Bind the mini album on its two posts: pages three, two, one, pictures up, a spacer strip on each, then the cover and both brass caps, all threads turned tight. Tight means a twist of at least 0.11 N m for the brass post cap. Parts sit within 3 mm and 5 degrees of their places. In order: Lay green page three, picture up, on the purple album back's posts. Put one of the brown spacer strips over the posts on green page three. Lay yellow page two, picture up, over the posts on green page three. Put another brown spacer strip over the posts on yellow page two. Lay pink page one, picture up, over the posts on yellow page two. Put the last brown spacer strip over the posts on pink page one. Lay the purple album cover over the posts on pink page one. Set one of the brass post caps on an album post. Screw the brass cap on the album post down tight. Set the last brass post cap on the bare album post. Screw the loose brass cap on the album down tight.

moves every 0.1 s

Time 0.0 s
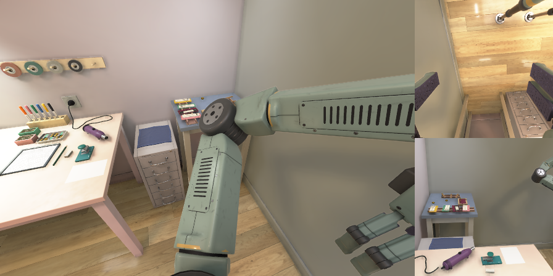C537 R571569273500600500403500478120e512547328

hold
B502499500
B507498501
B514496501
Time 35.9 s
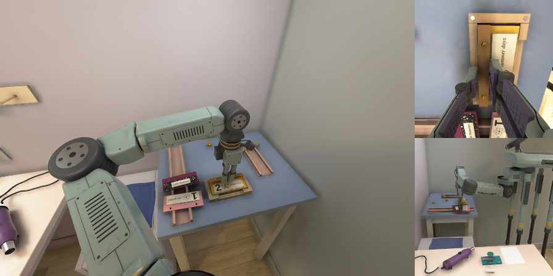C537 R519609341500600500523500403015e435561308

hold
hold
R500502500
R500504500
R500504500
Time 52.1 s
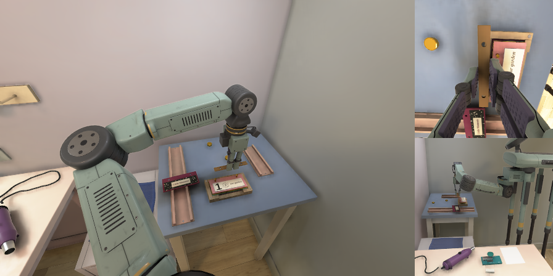C537 R522601346500600501525501403015e442555312

R484505476499504500500
R492509488
R497511495
R500508499
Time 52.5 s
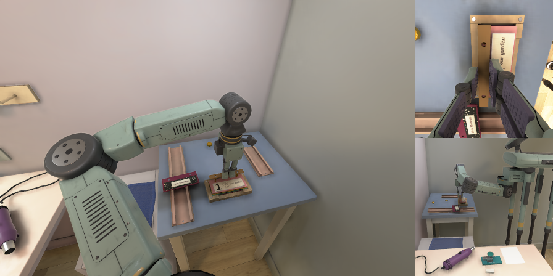C537 R519604341500600500523500403015e436557308

hold
hold
R500502500
R500504500
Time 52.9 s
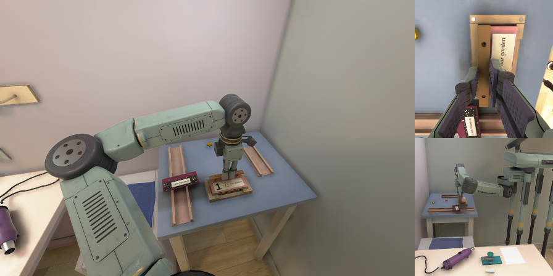C537 R519605341500600500523500403015e436558308

R500506499
R500506499
R500506500
R500506501
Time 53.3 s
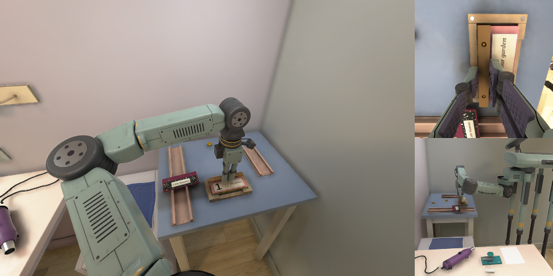C537 R519608341500600500523500403015e436559308

R500504501
R500502501
hold
R500502500
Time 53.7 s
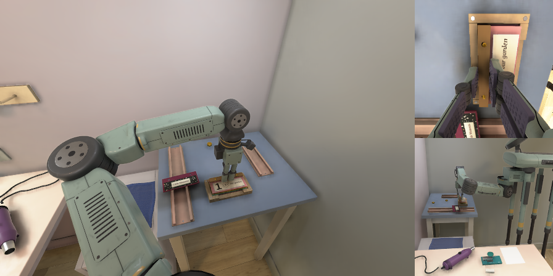C537 R519609341500600500523500403015e436560308

hold
hold
hold
R500500500500500500510
R500500500500500500508
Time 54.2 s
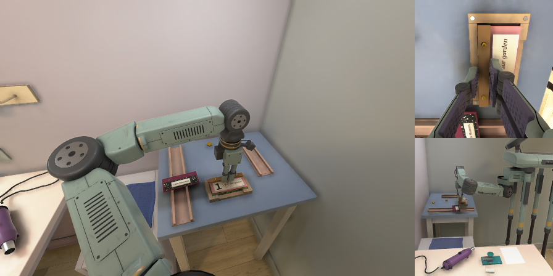C537 R519609341500600500523500403015e436560308

hold
hold
R500495500
R498486500
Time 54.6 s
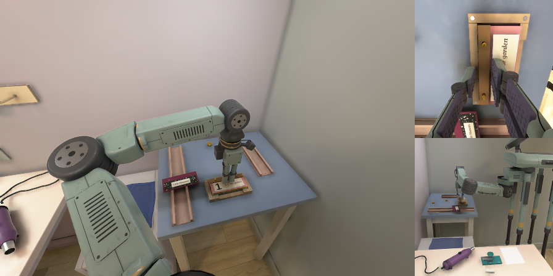C537 R519609341500600500523500403023e436559308

R486483501500499500540
R467488501500498500540
R450495501500497500540e470498464
R442499501500496500540e468495456
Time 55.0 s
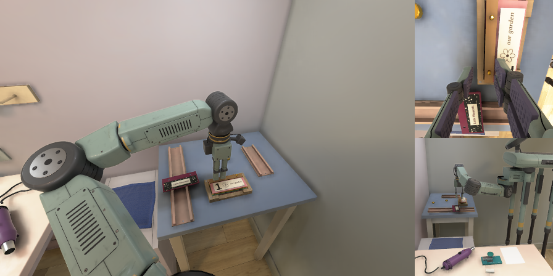C537 R510604342500600500525500403032e428558300

R442501502500496500500e471497456
R444502502500496500500e476504461
R453502502500497501500e482507470
R466501501500497501500
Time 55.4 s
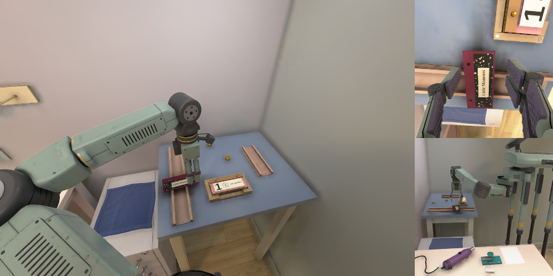C537 R485604342501600500530500405069e418559283

R481500500
R492500500
hold
hold
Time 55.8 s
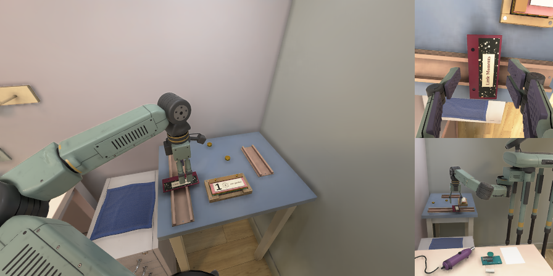C537 R480605342500600500532500405068e416560280

R497506499
R493512498500501500500
R491516497
R493516497
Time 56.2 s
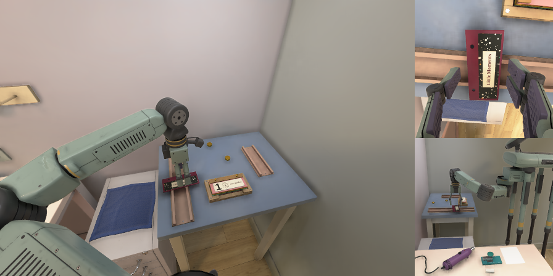C537 R478609342500600500531500405068e415563278

R495514498
R497512500
R499509500
R500508500
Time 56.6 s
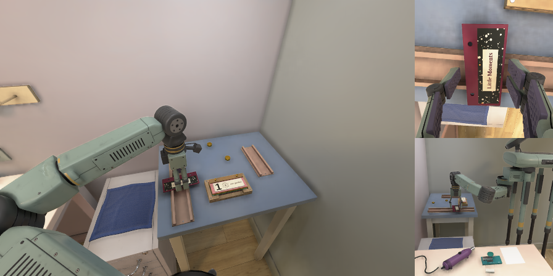C537 R476614341500600500531500405068e414565277

R500505500
hold
hold
R500500500500501500481
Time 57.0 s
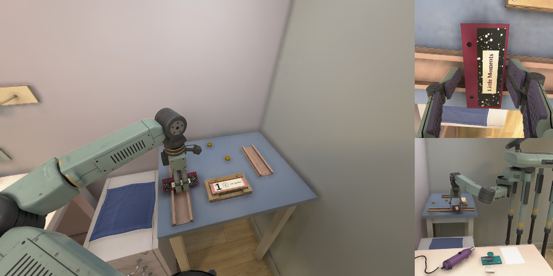C537 R476615341500600500531500405068e414566277

hold
hold
hold
hold
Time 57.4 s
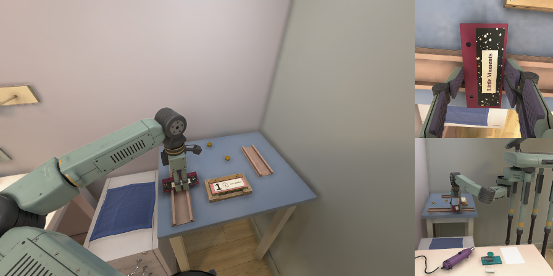C537 R476615341500600500530500405059e414566277

hold
hold
hold
R500500500
R500492500
